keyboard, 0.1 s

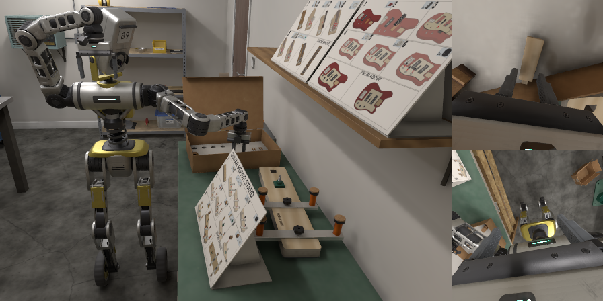R -474 271 1227, 0 100 0, -99 0 -13, 110. L 89 712 1490, 0 100 0, 96 0 -28, 39. Base. Camera 783, 2 42 91, 100 -4 0

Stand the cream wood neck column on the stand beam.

L> f9
